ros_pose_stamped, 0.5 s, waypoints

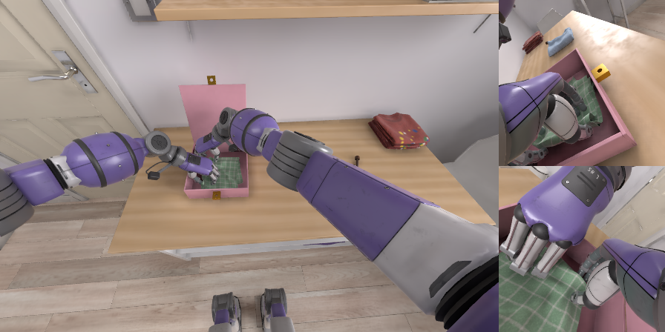R 574 120 770, 6 3 -100, 2 100 3, 27, tips 15 26 124, 21 67 125, 4 67 125, -12 66 122. L 476 128 767, 0 0 -100, 2 100 0, 26, tips 15 -26 124, 21 -69 125, 4 -66 125, -12 -65 121. Base. Head -5 55. Camera 156 -6 1309, 57 -5 -82, -9 -100 0
right_pose: {position: {x: 0.5740, y: 0.1201, z: 0.7701}, orientation: {x: 0.011, y: 0.999, z: 0.017, w: 0.029}}
right_gripper: {position: 0.0265}
right_thumb: {thumb_x: 0.0152, thumb_y: 0.0258, thumb_z: 0.1243}
right_index: {index_x: 0.0212, index_y: 0.0672, index_z: 0.1254}
right_middle: {middle_x: 0.0043, middle_y: 0.0674, middle_z: 0.1255}
right_ring: {ring_x: -0.0124, ring_y: 0.0662, ring_z: 0.1218}
left_pose: {position: {x: 0.4757, y: 0.1281, z: 0.7670}, orientation: {x: 0.011, y: 1.000, z: 0.000, w: 0.001}}
left_gripper: {position: 0.0263}
left_thumb: {thumb_x: 0.0150, thumb_y: -0.0262, thumb_z: 0.1243}
left_index: {index_x: 0.0208, index_y: -0.0686, index_z: 0.1247}
left_middle: {middle_x: 0.0042, middle_y: -0.0664, middle_z: 0.1246}
left_ring: {ring_x: -0.0123, ring_y: -0.0653, ring_z: 0.1215}
base: {forward: 0.0000, left: 0.0000, turn_left: 0.000}
head: {pan: -0.086, tilt: 0.961}

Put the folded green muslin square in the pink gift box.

right_pose: {position: {x: 0.5724, y: 0.1263, z: 0.7696}, orientation: {x: 0.010, y: 0.999, z: 0.032, w: 0.027}}
right_gripper: {position: 0.0263}
right_thumb: {thumb_x: 0.0152, thumb_y: 0.0259, thumb_z: 0.1243}
right_index: {index_x: 0.0212, index_y: 0.0680, index_z: 0.1254}
right_middle: {middle_x: 0.0043, middle_y: 0.0673, middle_z: 0.1254}
right_ring: {ring_x: -0.0123, ring_y: 0.0683, ring_z: 0.1218}
left_pose: {position: {x: 0.4764, y: 0.1344, z: 0.7670}, orientation: {x: 0.011, y: 1.000, z: 0.000, w: 0.001}}
left_gripper: {position: 0.0265}
left_thumb: {thumb_x: 0.0149, thumb_y: -0.0261, thumb_z: 0.1245}
left_index: {index_x: 0.0212, index_y: -0.0679, index_z: 0.1252}
left_middle: {middle_x: 0.0042, middle_y: -0.0679, middle_z: 0.1255}
left_ring: {ring_x: -0.0123, ring_y: -0.0674, ring_z: 0.1214}
base: {forward: 0.0001, left: 0.0001, turn_left: 0.000}
